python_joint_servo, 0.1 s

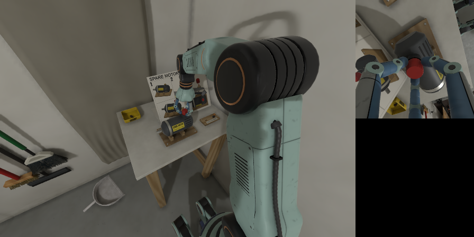R joints 17 12 88 3 70 -136, 459 -134 141, -1 0 -100, -47 88 0, 28, tips 0 -22 147, 19 11 147, -18 11 147. Torso joints 153. Base. Head -32 43. Camera 52 166 558, 62 -39 -68, -53 -85 0
arm.servo_j([0.296, 0.208, 1.535, 0.059, 1.218, -2.376])
arm.gripper.move(0.028)
arm.move_thumb(0.000, -0.022, 0.147)
arm.move_index(0.019, 0.011, 0.147)
arm.move_middle(-0.018, 0.011, 0.147)
torso.move(0.153)
base.move(0.000, 0.000, 0.000)
head.move(-0.560, 0.751)

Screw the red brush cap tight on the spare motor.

arm.servo_j([0.297, 0.209, 1.537, 0.063, 1.216, -1.987])
arm.gripper.move(0.009)
arm.move_thumb(0.000, -0.004, 0.139)
arm.move_index(-0.003, -0.001, 0.135)
arm.move_middle(0.001, -0.001, 0.136)
